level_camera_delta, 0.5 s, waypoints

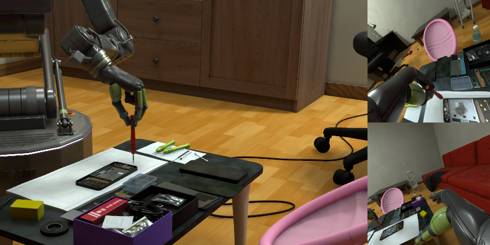R -563 277 1194, 85 50 16, 31 -22 -93, 96, tips 15 -12 123, 21 106 124, 4 106 125, -13 107 122, -28 104 102. L -119 394 1339, 13 99 -7, -99 13 7, 0, tips 14 -41 124, 25 -57 126, 6 -51 124, -11 -43 56, -22 -42 51. Camera 796, 1 28 96, 100 -2 0

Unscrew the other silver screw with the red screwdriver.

R500500500500500500500 L505501503500604501500t504492497i498509497m499501499r500500500l500500500
